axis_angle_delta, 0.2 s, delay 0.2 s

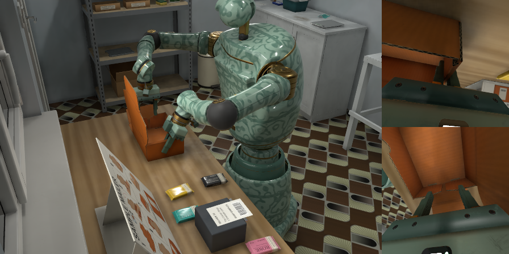R 499 -144 83, 1 3 -100, 100 -1 1, 62. L 502 81 40, 51 -1 -86, 2 100 0, 8. Base. Camera 855 1195 827, -33 -79 -51, -92 39 -1

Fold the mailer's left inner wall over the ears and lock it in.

right position: 0.0 0.0 -0.8; rotation: -0.34 0.94 0.08 0.6; gripper: 6.3
left position: 0.1 0.4 -2.7; rotation: -0.18 0.93 -0.32 0.6; gripper: 0.8
base: 0.0 0.0 0.0
